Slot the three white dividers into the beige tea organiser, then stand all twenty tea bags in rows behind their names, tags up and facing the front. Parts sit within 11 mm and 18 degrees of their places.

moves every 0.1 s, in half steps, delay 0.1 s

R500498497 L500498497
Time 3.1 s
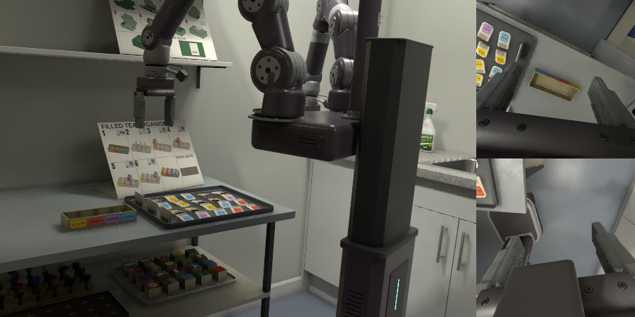C510 R570550679500600499562500578094e577433643 L448530564499600500438500422094e491423539

B503504495
B511512482
B523523465
B533533451
B538539442
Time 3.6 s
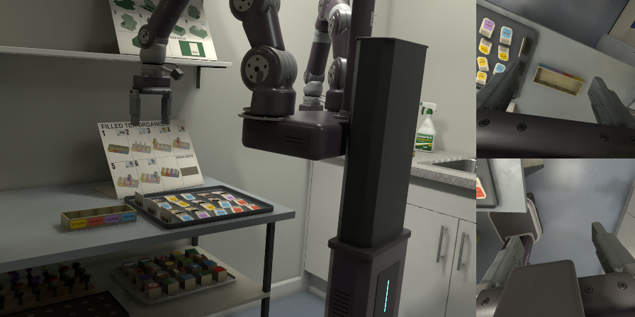C510 R572549678500600499567501574094e575433641 L442529571499600500433499426094e484423542

B539540440
B537537444
B530531454
B520521469
hold
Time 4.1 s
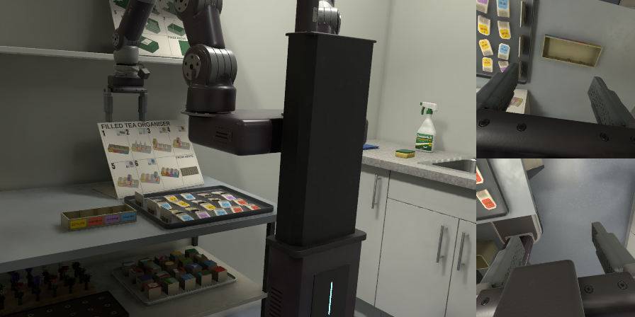C510 R568549673501600499580500560094e567433636 L421530593500600500420500440094e458423557

hold
hold
hold
hold
hold
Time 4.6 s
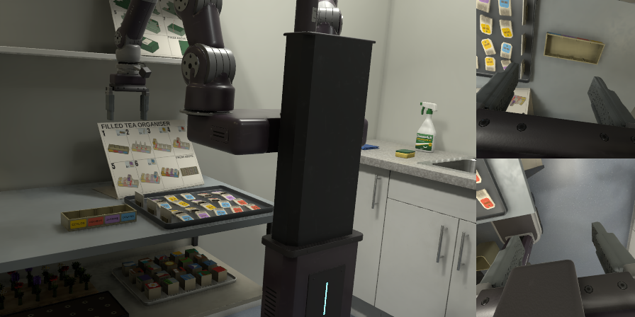C510 R570550672500600499581501559094e566433636 L422529594499600500419500441094e456423559

hold
hold
hold
hold
hold
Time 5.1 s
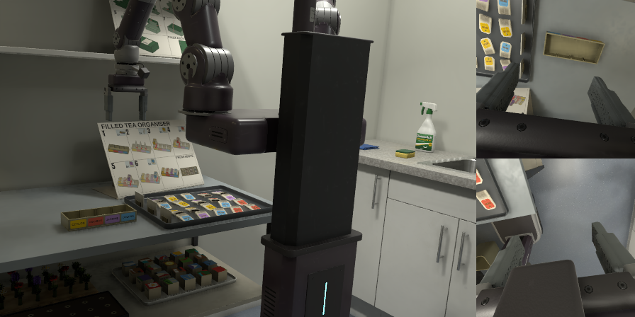C510 R570549673500600499581501559094e566433636 L421530594499600500419500441094e456423559

R499502498 L499504498
R499510498e500512500 L499512498e500512500
R500522497e499526498 L500522497e502526499
R500534497e499538498 L502534496e502538499
R500544497e500544503 L500544497e498544501
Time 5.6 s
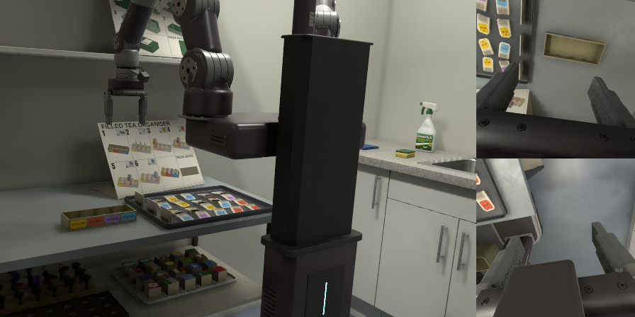C510 R569553673500600499581501559094e566436636 L421534594500600500419500441094e456426559

R500554497e500552507 L500554497e495550506
R500550497e501550504 L500550497e495548503
R502542499e500544500 L500544497e498544501
R500538497e500542500 L500540497e500542500
R500540497e498542501 L500542497e498544501
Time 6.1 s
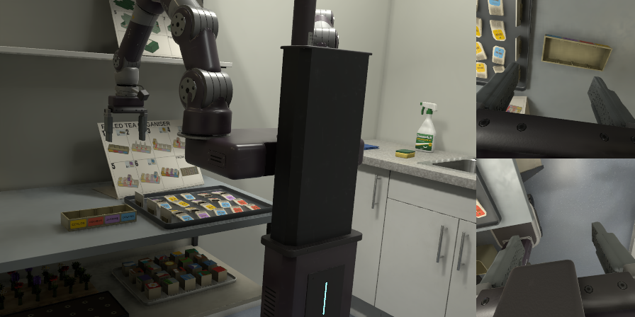C510 R569565673500600499581501559094e566448637 L421545594500600500419500441094e455438559

R500542497e500544503 L500542497e498544501
R500540497e500542500 L499540498e500542500
R499540498e499542498 L499538498e500542500
R499538498e499542498 L500538497e500542500
R500540497e500542500 L502542496e500544500
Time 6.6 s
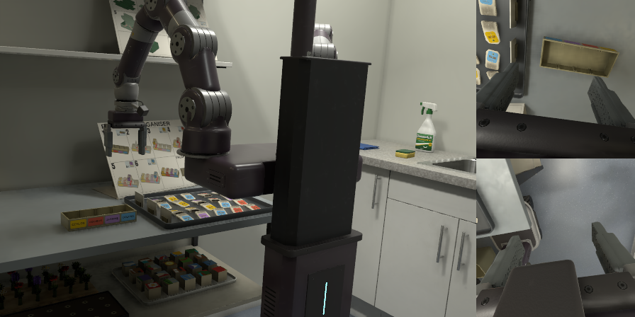C510 R569577673500600499581501559094e566459637 L421557594500600500419500441094e455449559

R500542497e501544502 L502542499e500544500
R500542497e500544500 L500540500e500544500
R502540499e500542500 L499540498e500544500
R500538497e499542498 L500540497e500542500
R500532497e499538496 L500534497e503538498
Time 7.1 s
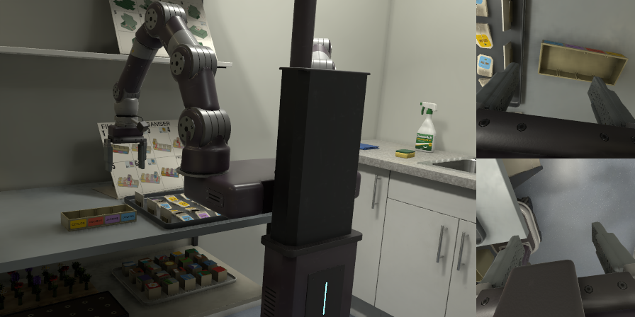C510 R570588673500600499581501559094e566470637 L421569594500600500419500441094e455460559

R499520498e498526494 L500522497e505530497
hold
hold
hold
hold
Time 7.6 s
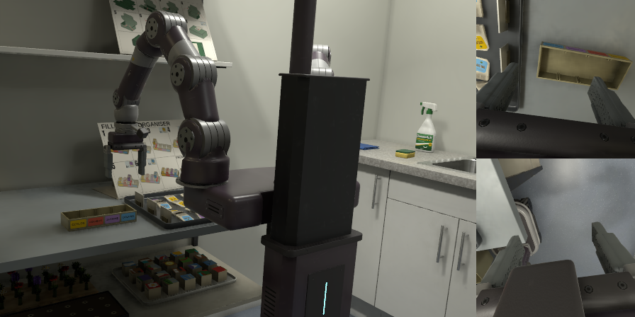C510 R569592673500600499581500559094e566476636 L421572594499600500419500441094e456466559

hold
L511492512
L522488531500500500460
L538502561500500500460
L553528583499502498460
L556560588499502498473
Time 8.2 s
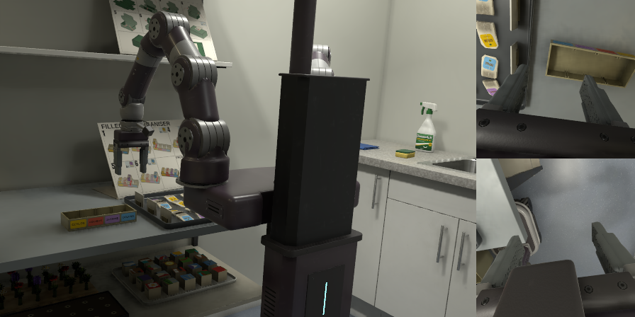C510 R569592672500600499581500559094e566476636 L426572601499600500419500441055e458467562

L551580579
L536576555
L522558531503498500500
L511532512
hold
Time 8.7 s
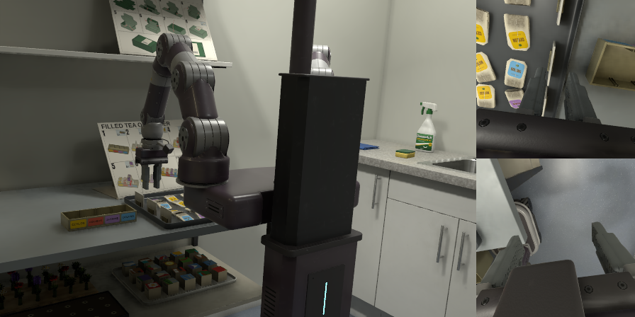C510 R569592673500600499581501559094e566476636 L437589618500600499419499441028e458479579

R500498497
L499498498502500499500
hold
hold
L500500497
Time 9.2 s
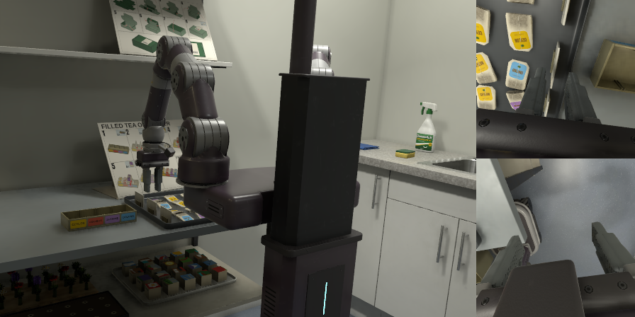C510 R570592673500600499581501559094e566476636 L438590619500600500419500441028e458479579

hold
hold
L499498496
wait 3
L500510500
L498526501
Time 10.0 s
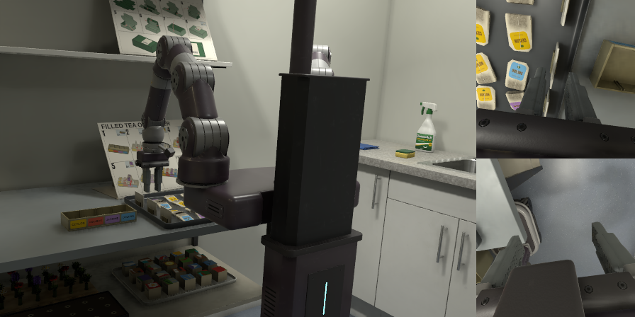C510 R569592673500600499581501559094e566476636 L438590619500600500419500441028e458479579

L498544501
L498552501
L498546501
L502534499501500502472
L500516497
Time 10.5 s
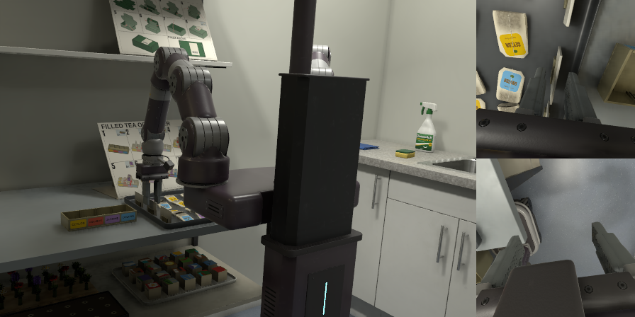C510 R569592673500600499581501559094e566476636 L437602619500600499419500441028e456487584

L500504497
hold
L500498497
L500490497
L498476497
L489450491
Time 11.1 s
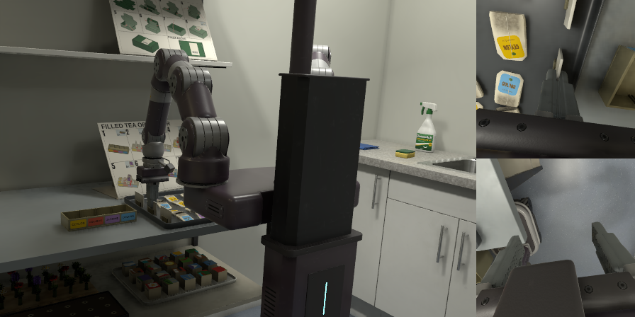C510 R569592673500600499581501559094e566476636 L437602619500600500419500441002e456488584

L477428477
L453418454499502498500
L430422434499504498500
L411440418
L400460406498498501500
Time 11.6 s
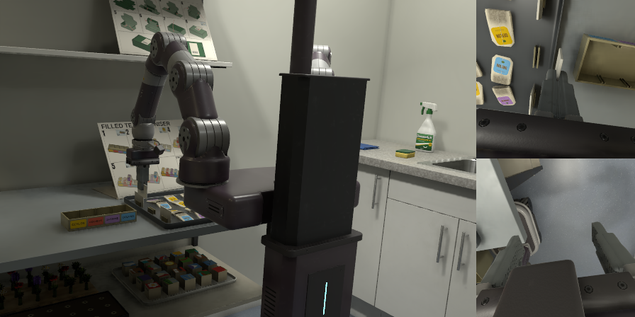C510 R570592673500600499581501559094e566476636 L428585612500600501418501442002e454476573

L395482402501496502500
L396500404503498505500
L402524412509500509500
L413542424512500514500
L438546446512498514500
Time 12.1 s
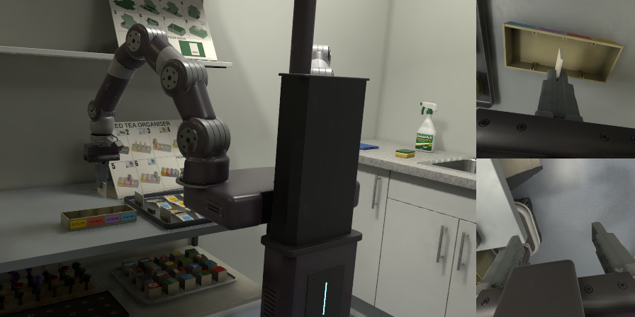C510 R569592673500600499581501559094e566476636 L402583589498600505419501441002e442475559

L465538468510498510500
L487522485
hold
L500500497
hold
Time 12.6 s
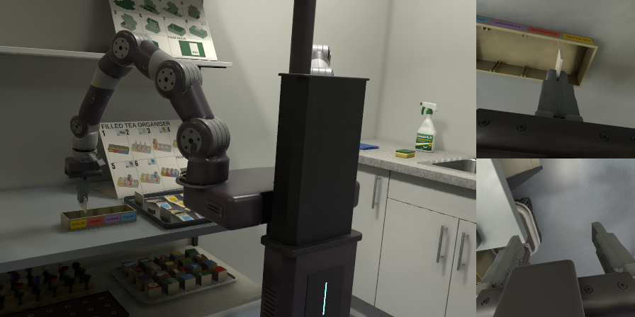C510 R569592673500600499581501559094e566476636 L392591582492599511419500441002e435479555

hold
L500504497
L502508496499500498500
L502510496
L503510498
L503510498
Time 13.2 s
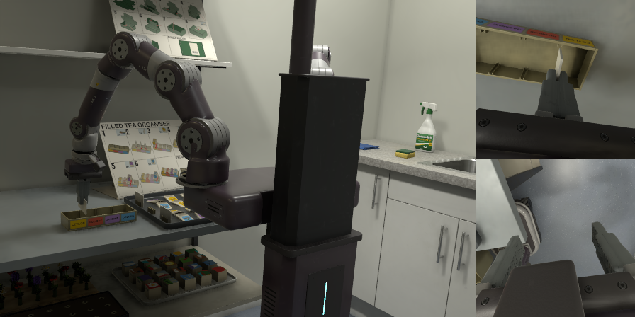C510 R569592673500600499581500559094e566476636 L392592581492599511419500441002e434480555

L502510499498500501500
L500508497496500498500
L502506496493500493500
L500506497490500492500
L500508500491500494500
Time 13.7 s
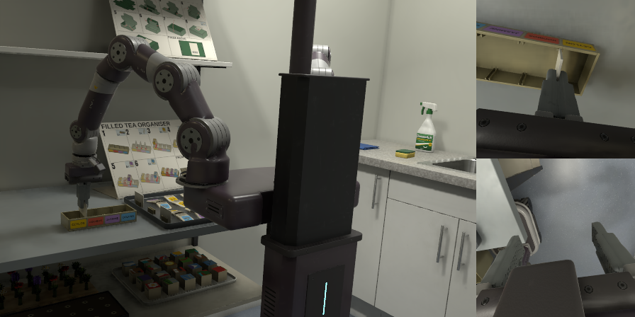C510 R569592673500600499581501559094e566476636 L393595581494600508419500441002e433483556

L500510500492500496500
L500510500495500496500
L499510498
L499510498497500500500
L499510498497500500500
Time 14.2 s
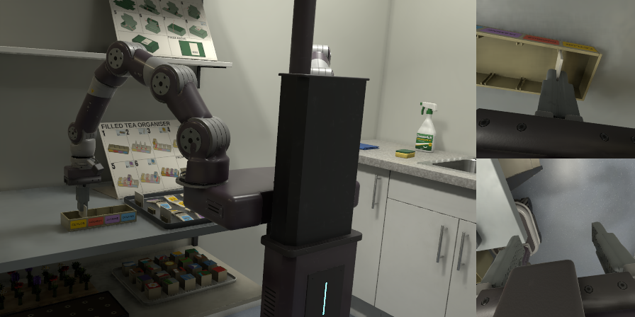C510 R569592673500600499581500559094e566476636 L392598582499600502420500441002e431486559

L500510500497500500500
L500510500499500498500
L500510500
L500510500
L502508499500500500500
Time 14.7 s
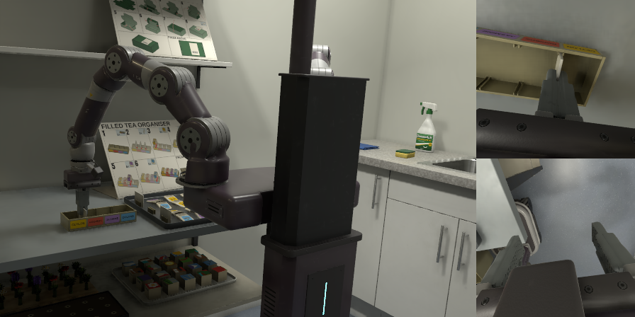C510 R569592673500600499581500559094e566476636 L392601582500600500420500441002e429489560

L502504499
hold
hold
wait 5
L500498500500500500514
hold
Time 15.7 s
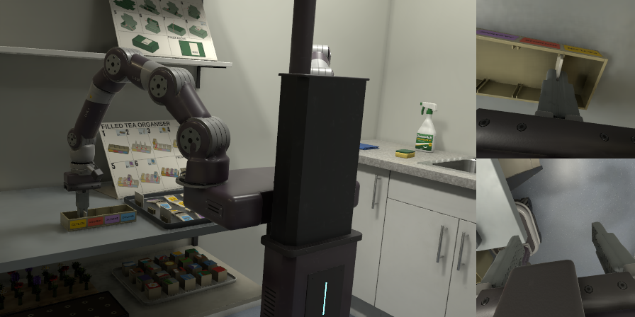C510 R569592673500600499581500559094e566476636 L392602582500600499420500441002e429490561

hold
hold
L502490499
L502478499
L511460502500498500500
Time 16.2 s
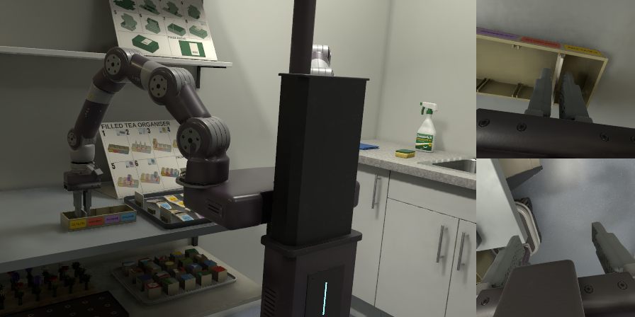C510 R569592673500600499581500559094e566476636 L392602582500600499420500441016e429489561

L529438507500496500500
L558432516500494500512
L592440526500492500500
L618456537499494498500
L631472540
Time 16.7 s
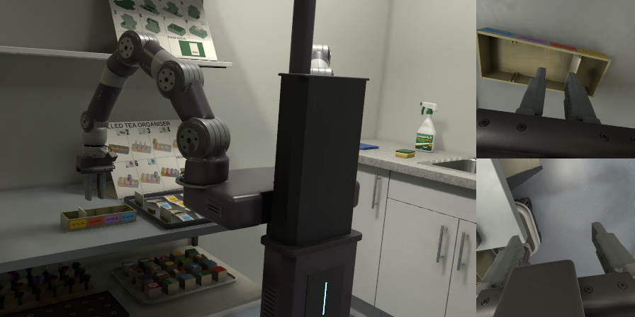C510 R569592673500600499581500559094e566476636 L403588585499600500422499437028e440477560

L636488541500504497500
L638498540500508497500
L632510539500508497500
L620524536
L594530527
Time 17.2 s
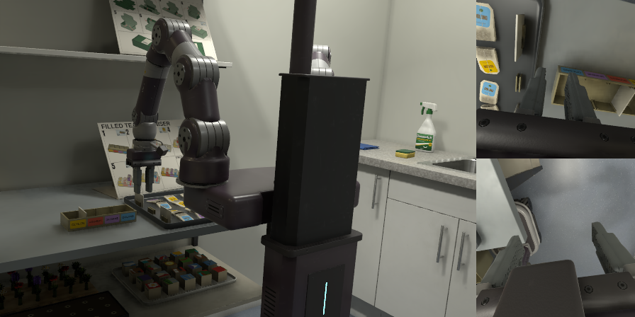C510 R569592673500600499581500559094e566476636 L438585596499600499420499440028e460470565

L559526515
L529516507
hold
hold
hold
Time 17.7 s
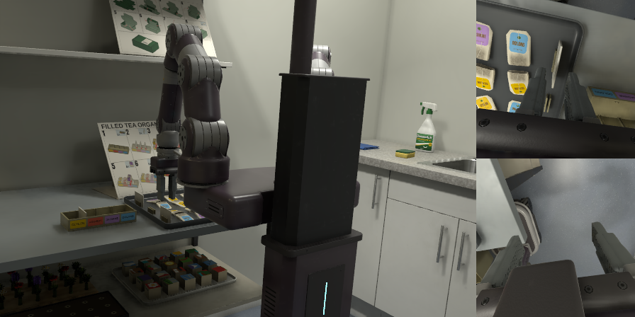C510 R569592673500600499581501559094e566476636 L452591600500600499420499440028e466472571

hold
L500510497
L499524496502502499500
L499540496503502500500
L499550496
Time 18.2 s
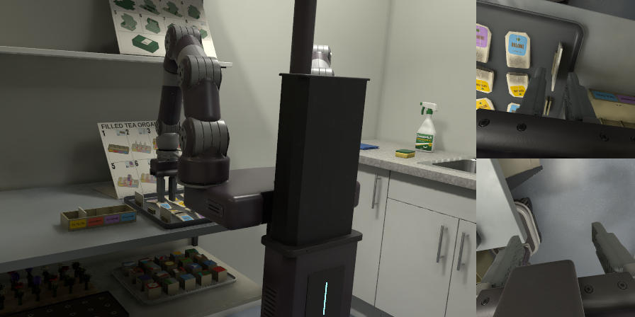C510 R570592673500600499581501559094e566476636 L452593599501600499420500440028e465473572

L502544496
L500530497500500500472
L500514497
hold
L500500497
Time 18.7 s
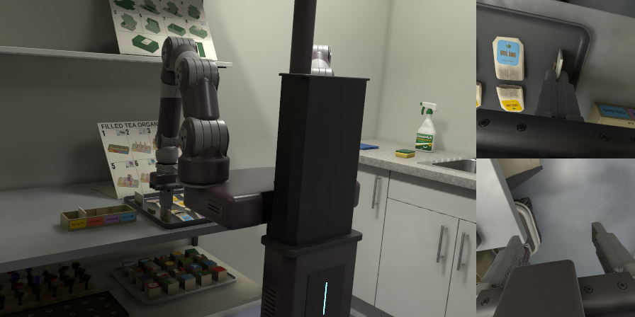C510 R569592673500600499581501559094e566476636 L452603599500600500419500441002e462480577

L499498498
L499486498
L496468498
L484440494
L466418487500500500500
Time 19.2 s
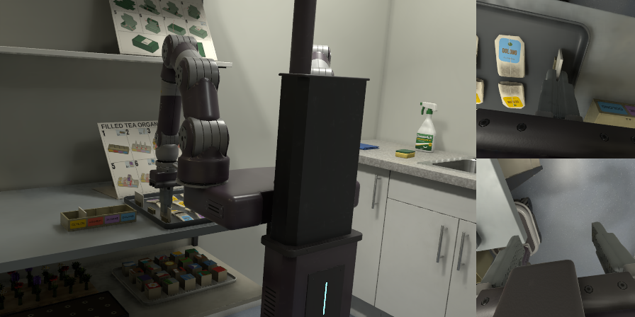C510 R569592673500600499581501559094e566476636 L452600599500600500419500441002e463478575

L432416479
L397428472500498500500
L374454466
L364478463501496504500
L363506464506500508500
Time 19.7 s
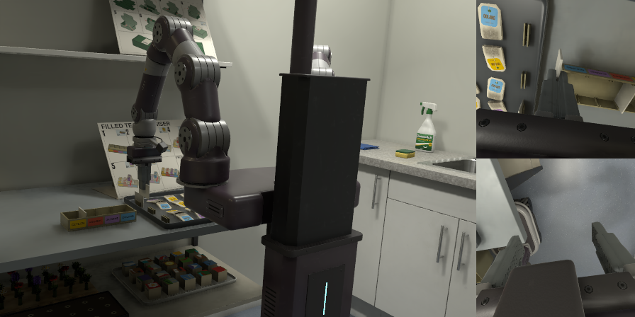C510 R570592673500600499581501559094e566476636 L432582595501600502420502440002e458469562

L371530469512504514500
L403548477513502515500
L440554484512500514500
L471536491
L490514497503500505500
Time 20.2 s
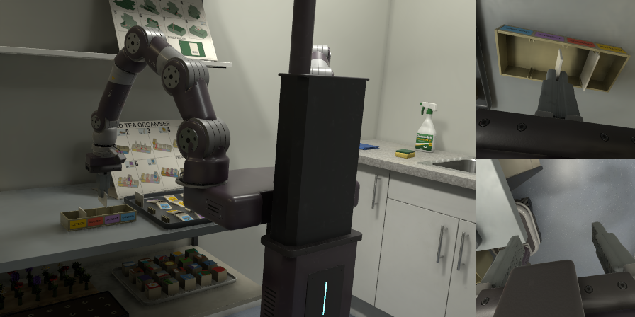C510 R569592673500600499581500559094e566476636 L404590589493599510419501441002e442477559

L499500498
hold
L500500497
L502504499499500498500
L502508499498500497500
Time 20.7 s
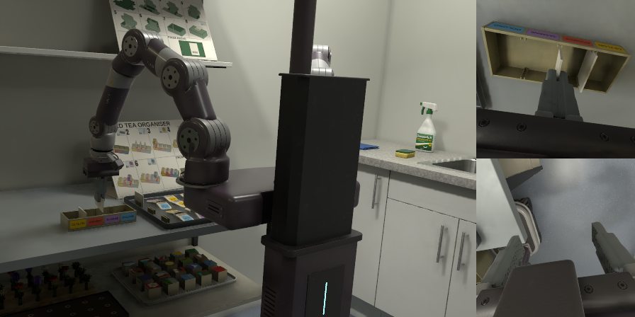C510 R569592673500600499581501559094e566476636 L403591589491599512419500441002e441478559

L502510499
L500510497
L502508496497500500500
L502508496493500497500
L502508499491500494500
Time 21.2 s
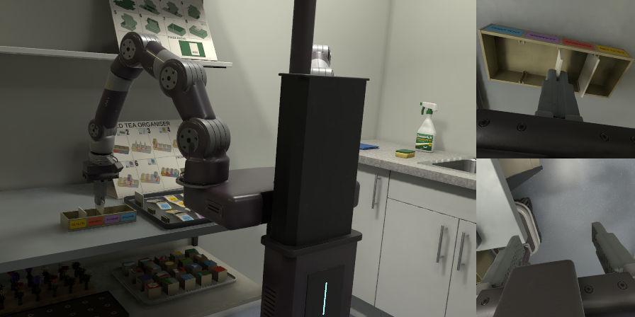C510 R569592673500600499581500559094e566476636 L403594588493599510420500441002e439480560

L502508499489500491500
L500510500493500493500
L499510498495500496500
L499510498496500498500
L500510500
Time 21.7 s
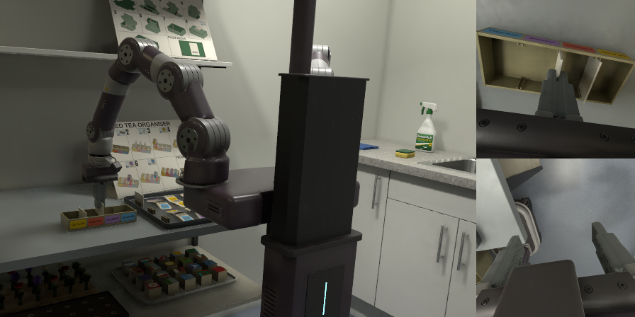C510 R569592673500600499581500559094e566476636 L403597589498600502419500441002e437483563

L500510500499500498500
L500510500498500497500
L499510498
L499510498
L500510500
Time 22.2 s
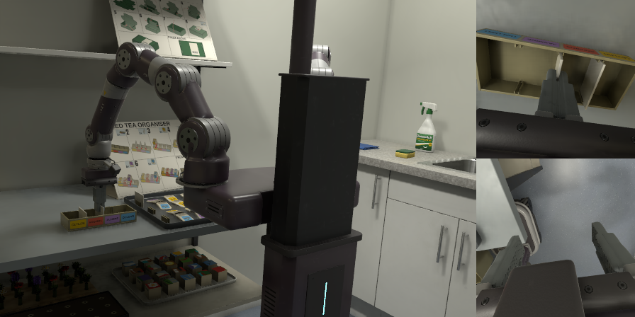C510 R569592673500600499581500559094e566476636 L403600589500600500420500441002e435486565

L502508499498500501500
L502506499
hold
hold
hold
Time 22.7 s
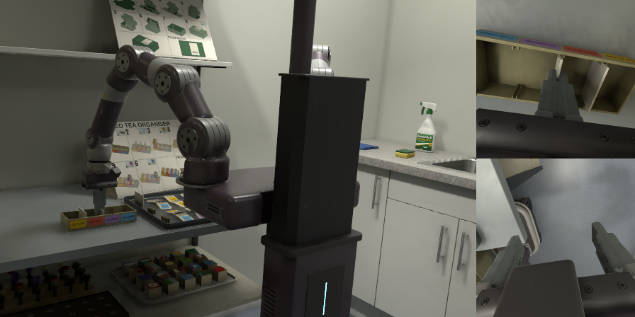C510 R569592673500600499581500559094e566476636 L403602589500600499419499441002e435488566

L500498497502500499514
hold
hold
hold
L500492500
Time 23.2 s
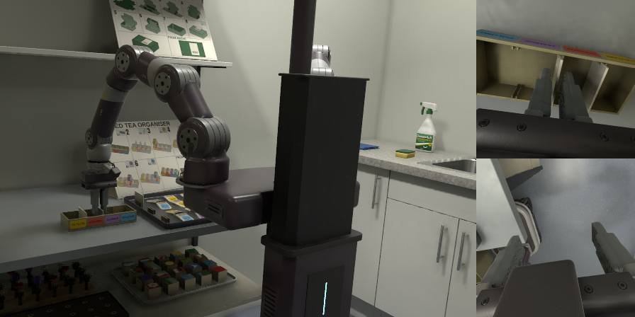C510 R569592673500600499581501559094e566476636 L403602589500600499419500441016e435488565

L500476500
L504454509500500500512
L511434526
L523430557
L535442595
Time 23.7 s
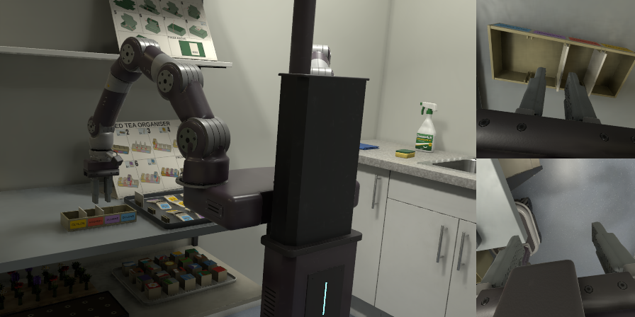C510 R569592673500600499581500559094e566476636 L404592593500600500420500441028e438482565

L543460621500502500500
L547478630500504500500
L548496632502504499500
L549514629
L544526611503498498500
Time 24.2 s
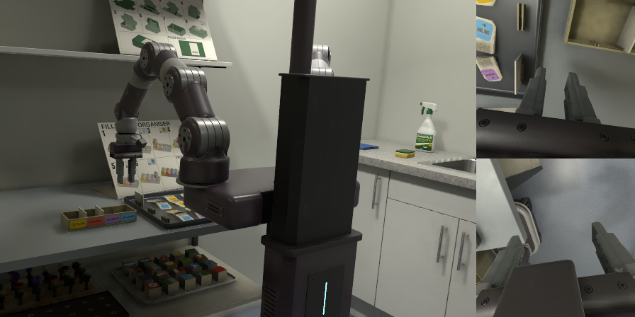C510 R569592673500600499581500559094e566476636 L416585625500600499418499442028e448484578

L532532580503496500500
L518528546503496500500
L508514519
hold
hold
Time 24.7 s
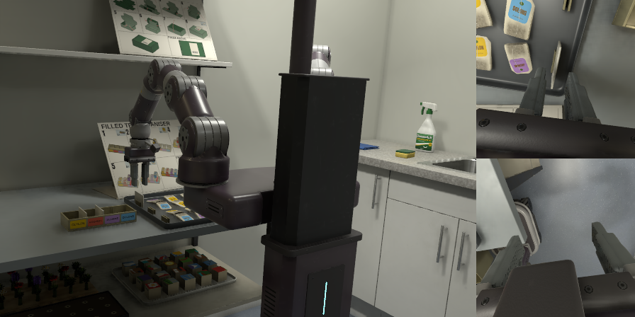C510 R569592673500600499581501559094e566476636 L422591640500600499420500440028e451495589

hold
hold
hold
L498500497
hold
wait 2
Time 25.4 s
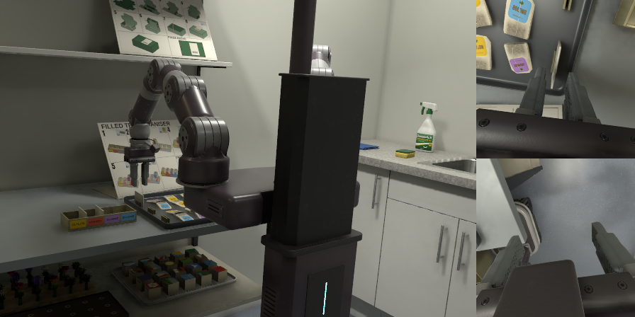C510 R569592673500600499581501559094e566476636 L422591639500600500420500441028e451495589

L500510497
L500522497
L500540497
L500550497
L500544497
L500528497501500502472
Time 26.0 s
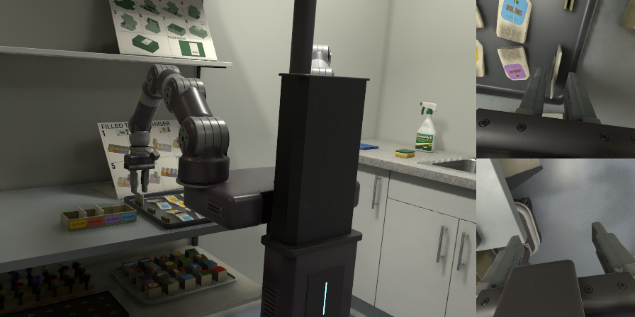C510 R569592673500600499581501559094e566476636 L422597639501600500420500441028e449500591

L500512497
L500504497
hold
L499498498
L499490498
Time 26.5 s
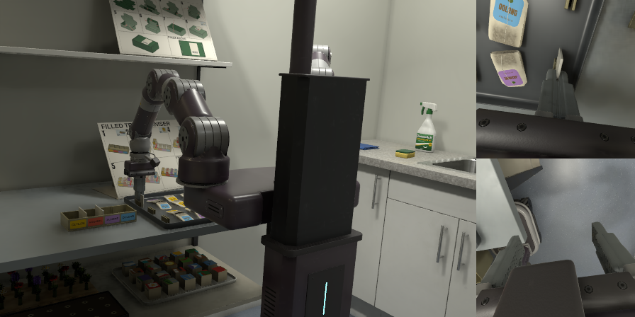C510 R570592673500600499581501559094e566476636 L422603639500600500420500441002e449502592

L499474496
L499446484
L495422469502502499500
L491414438500504500500
L485420405500504500500
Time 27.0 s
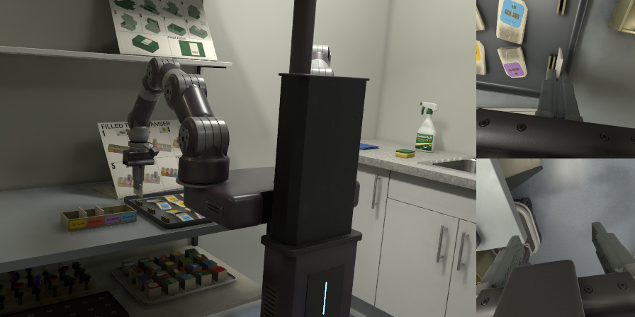C510 R570592673500600499581501559094e566476636 L422591635500600501419501441002e450494588

L480442380
L478472367501500502500
L477508370506498505500
Re497500500 L479534383511498509500e483472444
L485548415512498511500
